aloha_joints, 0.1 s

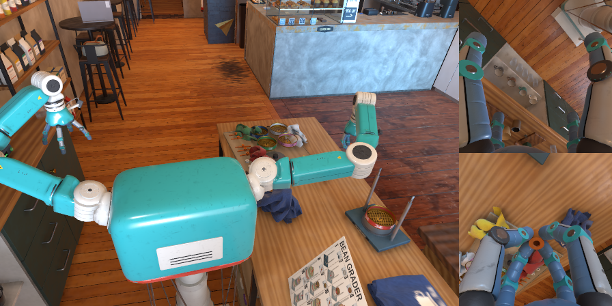R joints 118 125 -106 78 -85 107 70, 217 -723 348, 0 1 -100, 10 99 1, 11, tips 0 -12 123, 14 0 121, 0 12 122, -11 0 122. L joints 102 92 -61 108 -57 115 -42, 333 373 462, 0 0 -100, 0 -100 0, 126, tips 0 73 123, 73 0 123, 0 -73 123, -73 0 123. Torso joints 537. Base. Camera -684 32 1073, 78 -20 -59, -24 -97 2
[1.787, 1.605, -1.064, 1.882, -0.998, 2.005, -0.736, 1.00, 0.000, 0.073, 0.123, 0.073, 0.000, 0.123, 0.000, -0.073, 0.123, -0.073, 0.000, 0.123, 2.062, 2.187, -1.844, 1.365, -1.475, 1.865, 1.222, 0.08, 0.000, -0.012, 0.123, 0.014, 0.000, 0.121, 0.000, 0.012, 0.122, -0.011, 0.000, 0.122, 0.537, 0.000, 0.000, 0.000]

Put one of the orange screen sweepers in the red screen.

[1.787, 1.604, -1.064, 1.882, -0.998, 2.006, -0.736, 1.00, 0.000, 0.073, 0.123, 0.073, 0.000, 0.123, 0.000, -0.073, 0.123, -0.073, 0.000, 0.123, 2.019, 2.142, -1.813, 1.130, -1.510, 1.879, 0.921, 0.00, 0.000, -0.001, 0.116, -0.003, -0.001, 0.111, 0.001, -0.006, 0.111, 0.004, -0.001, 0.113, 0.537, 0.000, 0.000, 0.000]
